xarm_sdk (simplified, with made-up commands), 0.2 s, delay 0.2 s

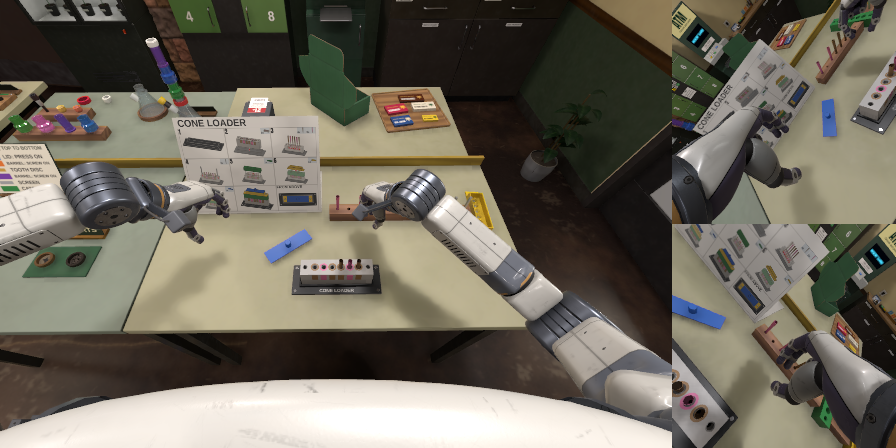R 540 -91 135, 0 1 -100, 93 36 1, 27, tips 15 26 125, 24 68 125, 7 67 125, -10 40 66, -21 39 59. L 464 267 216, 0 0 -100, -91 41 0, 59, tips 15 -9 124, 24 -84 126, 6 -84 125, -10 -40 66, -22 -39 60. Base. Head 0 55. Camera 122 0 706, 57 0 -82, 0 -100 0
right.set_servo_cartesian([540.5, -90.7, 134.8, 179.6, -0.5, 111.0])
right.set_gripper_position(235)
right.move_thumb(15.1, 25.9, 124.8)
right.move_index(23.7, 67.6, 125.2)
right.move_middle(6.6, 67.4, 125.4)
right.move_ring(-9.6, 40.4, 65.6)
right.move_little(-21.4, 39.2, 59.3)
left.set_servo_cartesian([463.9, 267.3, 215.7, 179.9, 0.2, -114.3])
left.set_gripper_position(527)
left.move_thumb(15.1, -9.4, 124.5)
left.move_index(24.0, -83.8, 125.6)
left.move_middle(6.0, -83.9, 125.4)
left.move_ring(-9.8, -40.2, 66.2)
left.move_little(-21.6, -39.2, 59.6)
base.move(0.0, 0.0, 0.0)
head.move(0.1, 55.0)

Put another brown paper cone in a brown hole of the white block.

right.set_servo_cartesian([619.9, -152.2, 128.3, 179.6, -0.2, 110.7])
right.set_gripper_position(234)
right.move_thumb(15.1, 25.8, 124.7)
right.move_index(23.5, 68.3, 125.5)
right.move_middle(6.5, 67.9, 125.4)
right.move_ring(-9.7, 40.4, 65.3)
right.move_little(-21.0, 39.2, 58.9)
left.set_servo_cartesian([464.0, 267.4, 215.6, 179.8, 0.1, -114.3])
left.set_gripper_position(530)
left.move_thumb(15.1, -9.5, 124.5)
left.move_index(24.1, -83.9, 125.6)
left.move_middle(6.0, -84.3, 125.4)
left.move_ring(-9.8, -40.2, 65.6)
left.move_little(-21.4, -39.3, 59.6)
base.move(0.0, 0.1, 0.0)
head.move(0.0, 55.0)
